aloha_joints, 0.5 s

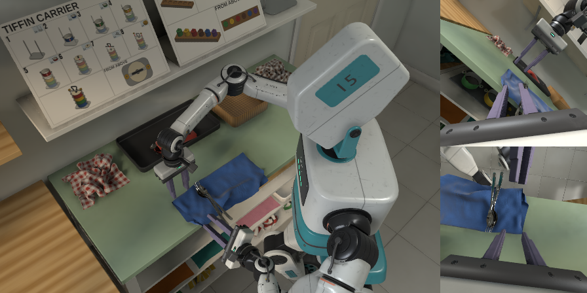R joints 100 19 -106 78 -78 82 -77, 517 -95 853, -3 -3 -100, 72 69 -4, 45. L joints 42 53 -95 128 -48 -34 -31, 405 9 821, 66 -72 -22, -33 -54 78, 29. Torso joints 291. Base. Camera 342 685 1942, 3 -67 -74, -100 -5 0
[0.741, 0.927, -1.659, 2.234, -0.835, -0.601, -0.547, 0.23, 1.739, 0.333, -1.844, 1.362, -1.357, 1.435, -1.344, 0.35, 0.291, 0.000, 0.000, 0.000]

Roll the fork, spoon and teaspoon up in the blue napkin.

[0.497, 0.904, -1.499, 2.095, -1.311, -0.521, 0.110, 0.25, 1.686, 0.282, -1.862, 1.312, -1.383, 1.391, -1.339, 0.35, 0.291, 0.000, 0.000, 0.000]
